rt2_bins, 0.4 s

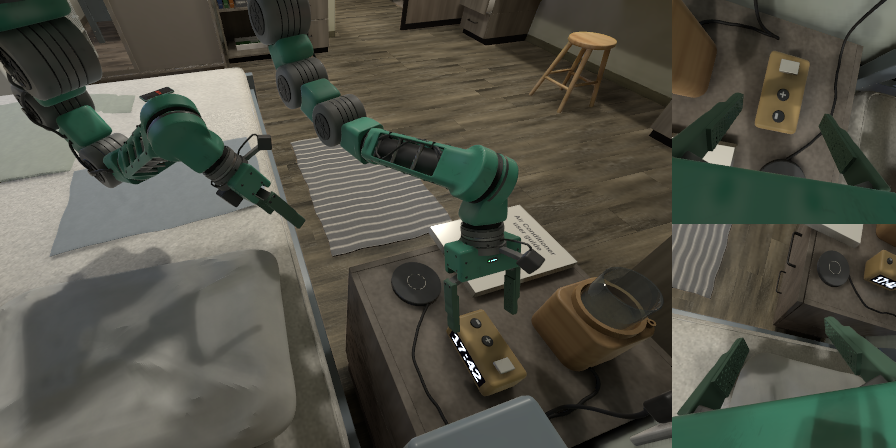R 370 5 226, 26 49 -83, 93 11 36, 104. L 736 192 166, 48 -17 -86, -32 -95 1, 104. Base. Camera 802 -166 681, -56 39 -73, 58 81 -1

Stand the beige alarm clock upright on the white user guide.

0 128 128 128 128 128 128 0 131 127 122 128 128 128 0 128 128 128
